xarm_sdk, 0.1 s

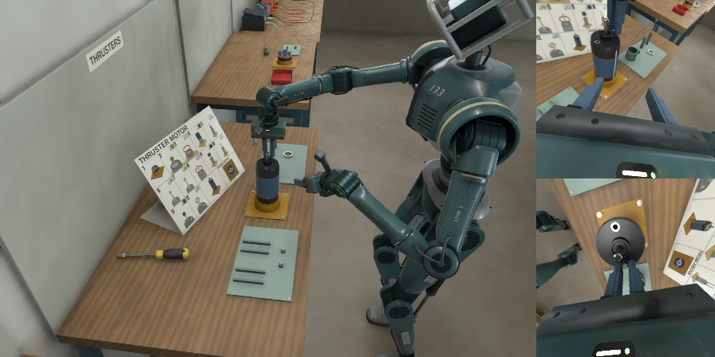R 585 -65 207, -1 1 -100, 100 -6 -1, 11. L 445 77 215, 44 -75 -50, -87 -50 -1, 75. Base. Camera 489 1115 990, 7 -80 -60, -100 -8 0
right.set_servo_cartesian([585.3, -64.8, 206.9, -179.3, -0.7, 86.5])
right.set_gripper_position(87)
left.set_servo_cartesian([445.1, 76.9, 215.4, -179.3, -60.2, -60.6])
left.set_gripper_position(582)
base.move(0.0, 0.0, 0.0)

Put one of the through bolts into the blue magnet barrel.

right.set_servo_cartesian([586.0, -64.8, 207.8, -179.1, -0.8, 86.4])
right.set_gripper_position(183)
base.move(0.1, -0.1, 0.0)
